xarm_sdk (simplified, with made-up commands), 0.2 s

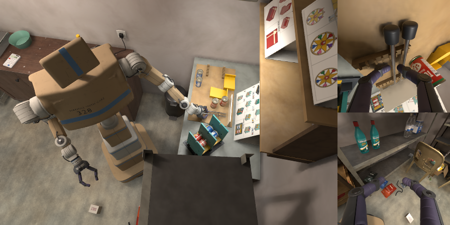R 334 -250 990, 85 11 -52, 17 -98 6, 40, tips 0 -29 146, 0 28 147. L 262 686 852, 10 61 -78, -70 60 38, 14, tips 0 15 146, 0 -15 147. Base. Camera 721 95 2306, -38 21 -90, 50 87 -1
right.set_servo_cartesian([333.5, -249.8, 989.8, 173.6, -58.4, 15.1])
right.set_gripper_position(267)
right.move_thumb(0.0, -28.7, 145.8)
right.move_index(0.0, 27.6, 146.6)
left.set_servo_cartesian([261.6, 686.5, 851.5, 154.1, 29.5, -144.2])
left.set_gripper_position(91)
left.move_thumb(0.0, 15.3, 146.1)
left.move_index(0.0, -14.9, 146.6)
base.move(0.0, 0.0, 0.0)

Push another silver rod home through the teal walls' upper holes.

right.set_servo_cartesian([333.7, -249.9, 989.7, 173.5, -58.4, 15.2])
right.set_gripper_position(268)
right.move_thumb(0.0, -28.1, 145.9)
right.move_index(0.0, 28.1, 146.1)
left.set_servo_cartesian([262.5, 688.7, 848.0, 154.1, 29.4, -144.2])
left.move_thumb(0.0, 15.4, 146.1)
left.move_index(0.0, -14.7, 146.8)
base.move(-0.1, -0.2, 0.0)
